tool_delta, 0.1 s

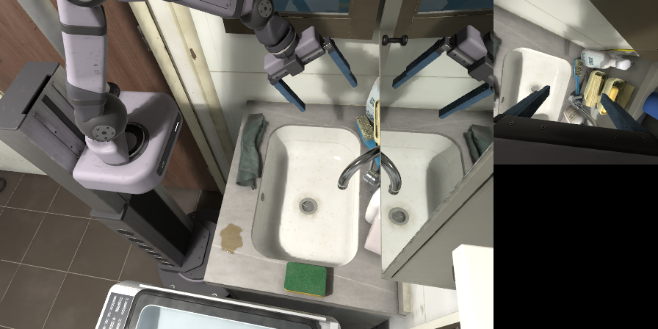R 100 631 568, 52 85 -9, 85 -52 -1, 128. Camera 1651, -13 85 52, 99 15 0

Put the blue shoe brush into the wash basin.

R521502510499502490500
